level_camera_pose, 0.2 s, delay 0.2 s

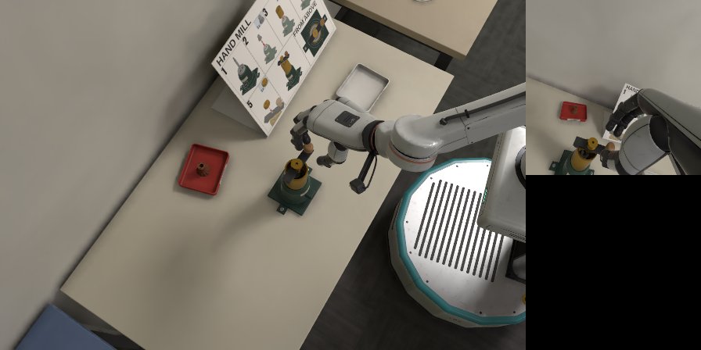R 77 1053 455, -22 98 2, -69 -17 70, 36, tips 20 38 177, 33 95 178, 9 95 178, -14 58 91, -31 57 81. Camera 2119, -3 94 35, 100 3 0
R519763364478598502431483570036t500500500i500500500m500500500r500500500l500500500

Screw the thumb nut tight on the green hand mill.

R535758364454589501431464563036i500501500r500499503l500500502
